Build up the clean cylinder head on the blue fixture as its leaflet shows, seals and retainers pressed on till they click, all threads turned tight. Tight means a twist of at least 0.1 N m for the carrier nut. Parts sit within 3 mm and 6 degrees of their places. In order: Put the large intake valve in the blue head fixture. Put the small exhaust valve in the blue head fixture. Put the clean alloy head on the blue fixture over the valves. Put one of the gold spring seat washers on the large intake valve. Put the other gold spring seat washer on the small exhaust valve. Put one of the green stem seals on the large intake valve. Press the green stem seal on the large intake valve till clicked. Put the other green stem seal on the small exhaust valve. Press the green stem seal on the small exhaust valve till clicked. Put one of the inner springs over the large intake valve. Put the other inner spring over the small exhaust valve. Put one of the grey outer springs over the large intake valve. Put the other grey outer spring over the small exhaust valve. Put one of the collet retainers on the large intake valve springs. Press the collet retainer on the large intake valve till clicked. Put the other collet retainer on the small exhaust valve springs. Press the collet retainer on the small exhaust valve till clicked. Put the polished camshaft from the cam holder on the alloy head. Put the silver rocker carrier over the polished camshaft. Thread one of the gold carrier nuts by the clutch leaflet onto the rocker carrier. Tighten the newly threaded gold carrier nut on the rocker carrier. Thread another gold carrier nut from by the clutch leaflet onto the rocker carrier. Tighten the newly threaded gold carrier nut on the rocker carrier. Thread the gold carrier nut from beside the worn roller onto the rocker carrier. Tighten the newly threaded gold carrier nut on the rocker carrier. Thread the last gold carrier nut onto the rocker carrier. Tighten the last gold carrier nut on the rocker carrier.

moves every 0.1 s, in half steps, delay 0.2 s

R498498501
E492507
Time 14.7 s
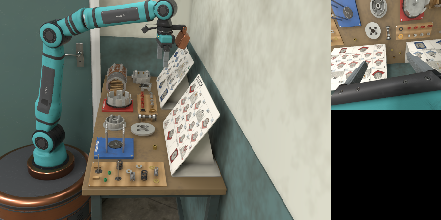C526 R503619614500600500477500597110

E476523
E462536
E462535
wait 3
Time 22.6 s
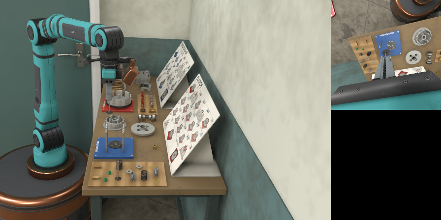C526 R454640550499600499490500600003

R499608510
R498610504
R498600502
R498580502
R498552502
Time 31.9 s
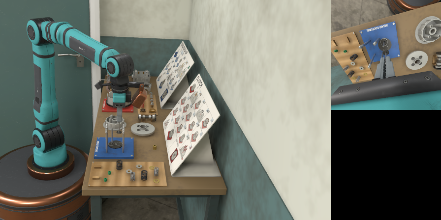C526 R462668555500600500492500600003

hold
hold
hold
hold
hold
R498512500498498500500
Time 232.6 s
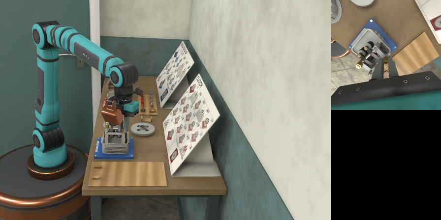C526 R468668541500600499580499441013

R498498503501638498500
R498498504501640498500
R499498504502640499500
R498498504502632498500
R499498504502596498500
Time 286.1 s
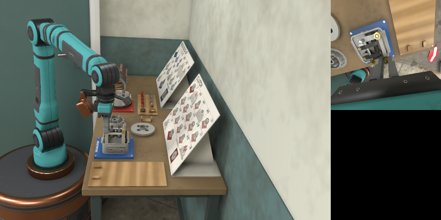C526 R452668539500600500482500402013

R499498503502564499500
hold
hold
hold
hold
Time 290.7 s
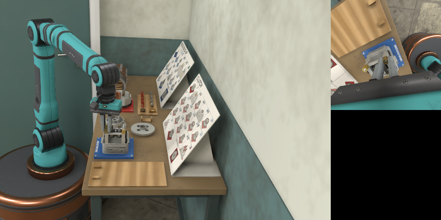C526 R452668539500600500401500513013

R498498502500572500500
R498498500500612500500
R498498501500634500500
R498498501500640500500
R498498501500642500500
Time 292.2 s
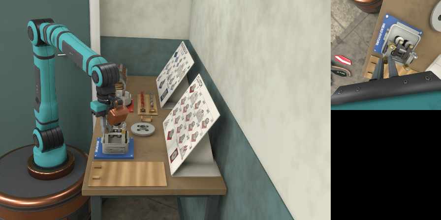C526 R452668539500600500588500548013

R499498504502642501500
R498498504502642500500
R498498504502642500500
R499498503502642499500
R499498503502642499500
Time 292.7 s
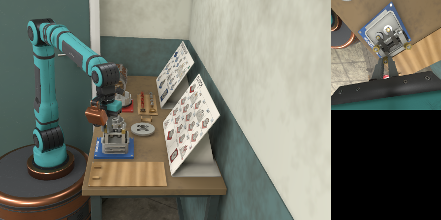C526 R451668539500600500588500452013

R500498503502642499500
R500498503501642498500
R501498503501642498500
R499498502501642498500
R500498502500642498500
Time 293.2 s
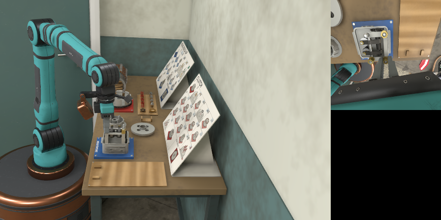C526 R451668539500600500507500400013

R500498502500616498500
R501498502499572498500
hold
hold
hold
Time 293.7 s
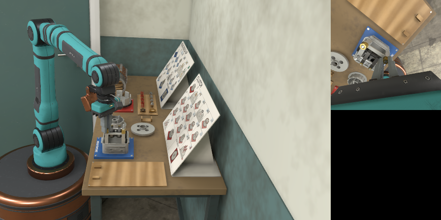C526 R451668539500600500440500420013

hold
R498498501500500500500
hold
hold
hold
R498498501500500500500
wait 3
R498498501500500500510
R498498501500500500509
hold
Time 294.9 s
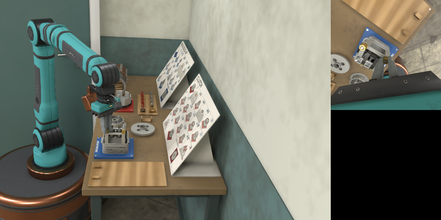C526 R451668539500600500439500421013

hold
R497496502500498500500
R497496502499468498500
R498496501499430498500
R498496501499392498500
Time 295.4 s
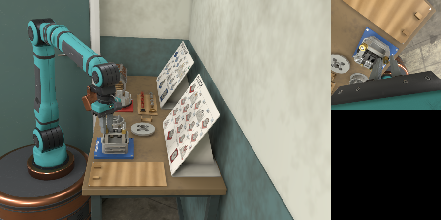C526 R452668539500600500441500419022

R498496501500370500500
R499498503500360500500
R498498502500356500500
R498498502500354500500
R498496501498352500500
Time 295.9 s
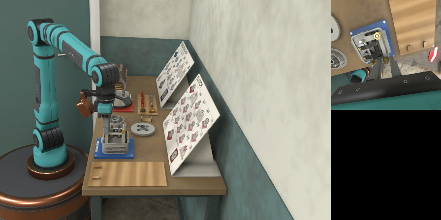C526 R452668539500600500523500403022

R497496501498352499500
R497496500498352499500
R497498503500354500500
R497498502500354500500
R497498503500354500500
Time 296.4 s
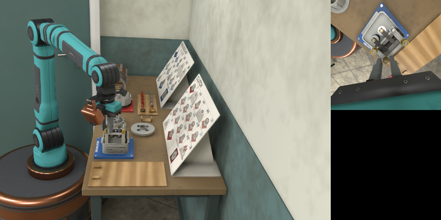C526 R452668539500600500596500470022

R498498502500352498500
R498496502500352498500
R497496501501352498500
R497496501498354499500
R497498500499354499500
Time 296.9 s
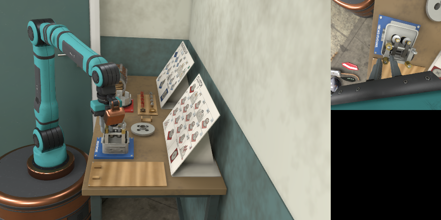C526 R452668539500600500574500567022

R498498501499354498500
R498498501500354500500
R498496500500352500500
R498496502500352500500
R498496502500352500500
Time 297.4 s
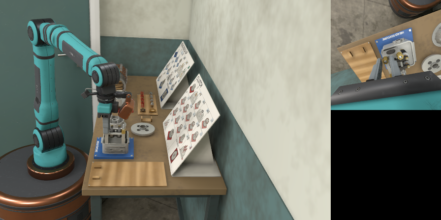C526 R452668539500600500480500598022

R497498501500354500500
R497498500500354500500
R497498500500368500500
R497498502500408500500
R498496501500452500500
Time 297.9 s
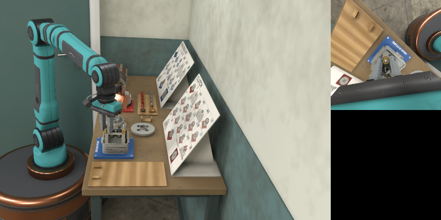C526 R452668539500600500406500534022

R498496502
hold
hold
R496498503500500500478
hold
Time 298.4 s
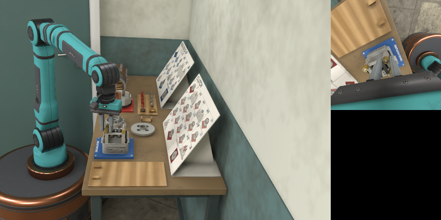C526 R452668539500600500401500513022

hold
R498498500
R498498500500502500500
R498498500500532500500
R498498500500576500500
R498498500500614500500
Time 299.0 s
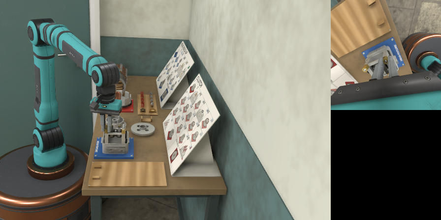C526 R452668539500600500401500516013

R498498501500634500500
R496498502500640500500
R497498502500642500500
R496498502500642500500
R496498502500642500500
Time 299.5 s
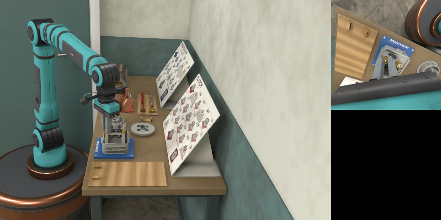C526 R452668539500600500450500586013

R497498503500644500500
R496498501500644500500
R496498502502644500500
R497498503502642499500
R497498504502642499500
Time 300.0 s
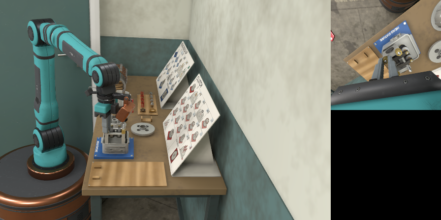C526 R452668539500600500547500588013

R495498504500642500500
R496498505502642501500
R497498505502642501500
R497498503502642501500
R498498504502642500500
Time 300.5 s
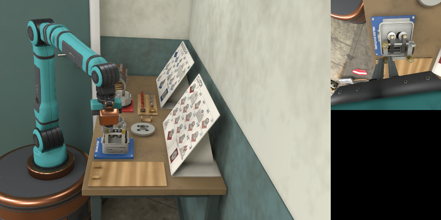C526 R452668539500600500600500508013

R498498504502642500500
R499498504502642499500
R498498504502642499500
R498498504502644499500
R499498504501644498500
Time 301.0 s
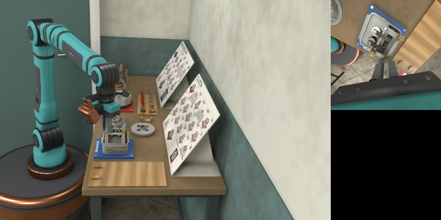C526 R451668539500600500561500421013

R498498504501642498500
R499498504502642499500
R500498502502640498500
R500498502502610498500
R499498503502568499500
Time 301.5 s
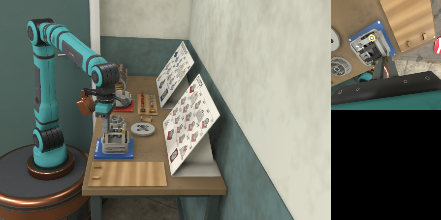C526 R451668539500600500465500406013

hold
hold
hold
hold
R500498503500498500510
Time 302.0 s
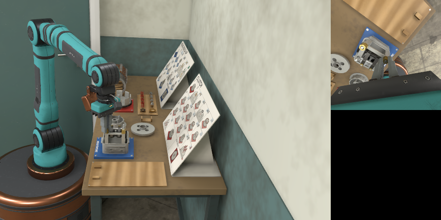C526 R451668539500600500439500421013

R498498501500500500509
R498498501
hold
R498496501500486497500
R498496501500444497500
R498496501499400498500
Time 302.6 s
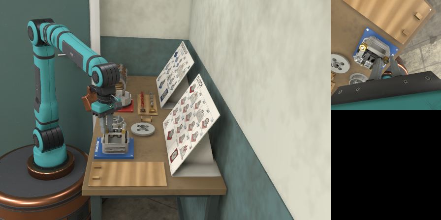C526 R452669539500600500439500421022

R497498502500368500500
R496498502498356501500
R497498503500352500500
R498496502498352500500
R498496502498350500500
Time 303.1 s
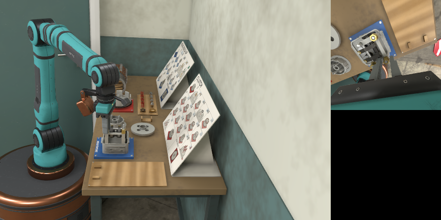C526 R452669539501600500509500400022

R497496501498352499500
R497498500500352500500
R499498501500352500500
R498498501500352500500
R499496503499352498500
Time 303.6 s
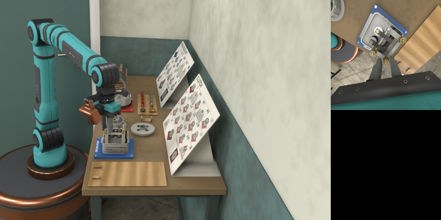C526 R451668539500600500591500458022

R496496502500352498500
R496496502500352498500
R498498501500352500500
R497498501498352499500
R499498502498352499500
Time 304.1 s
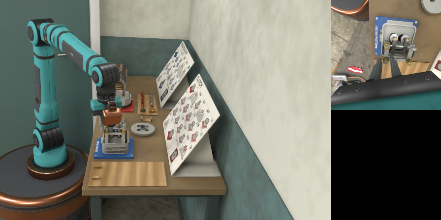C526 R451668539500600501582500557022

R497498502499352498500
R498496501500352500500
R498496500500364500500
R498496500500406500500
hold
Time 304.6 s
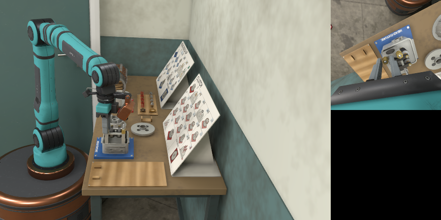C526 R452668539500600500492500600022

hold
hold
hold
R497498501500500500478
hold
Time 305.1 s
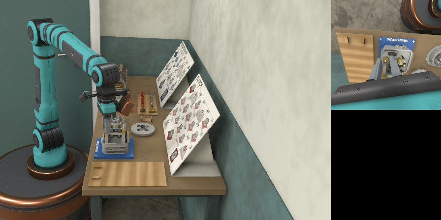C526 R452668539500600500462500592022

hold
hold
R497498503500502500500
R497498503500534500500
R497498503500578500500
R497498503502618501500
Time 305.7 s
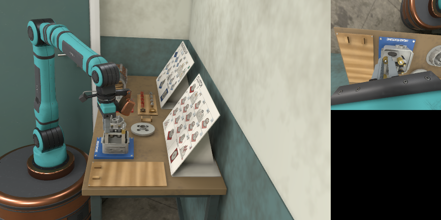C526 R452668539500600500465500594013

R497498503502638500500
R498498504502646500500
R496498502500648500500
R497498503500648500500
R498498504500648500500
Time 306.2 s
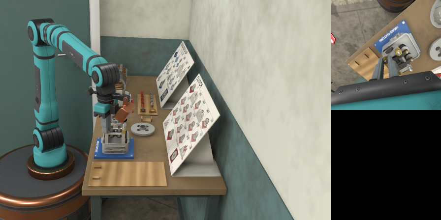C526 R452668539500600500552500586013

R497498503500648500500
R498498503500648500500
R497498503502648501500
R497498504502648500500
R498498504502648500500
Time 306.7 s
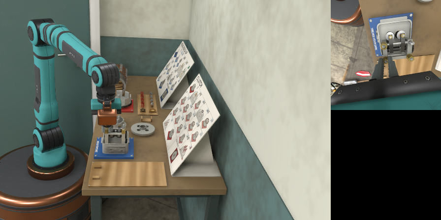C526 R452668539500600500600500500013

R498498502502648500500
R497498503502648499500
R498498504502646499500
R497498503501634499500
R498498503500616500500
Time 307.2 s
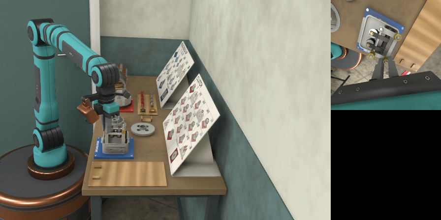C526 R452668539500600500551500414013

R499498504500594500500
R497498504502576500500
R498498504502558500500
R498498502502546500500
R498498502500530500500
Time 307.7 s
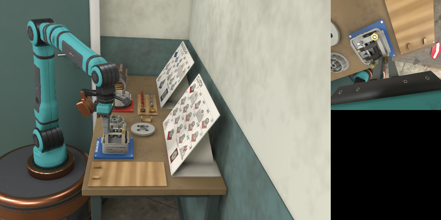C526 R452668539500600500487500401013

R498498502500518500500
hold
hold
hold
R499498502500502500510
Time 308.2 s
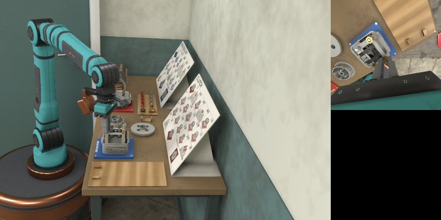C526 R452668539500600500474500404013

R499498502500500500505
hold
hold
R496496501
R497474503
R497444505
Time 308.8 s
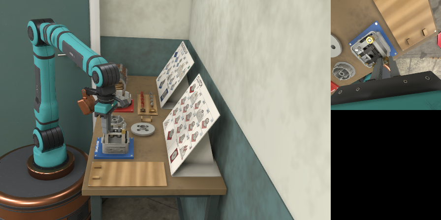C526 R452669539500600500473500404018

R499420519499486498500
R501414541500466500500
R503432567500438500500
R506458587500416500500
R506482600502402500500
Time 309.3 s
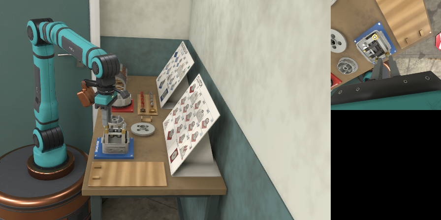C526 R452657543500600500483500401018

R505494606502398500500
R506498608500396500500
R507498609501396498500
R508500610501396498500
R506498610501396498500
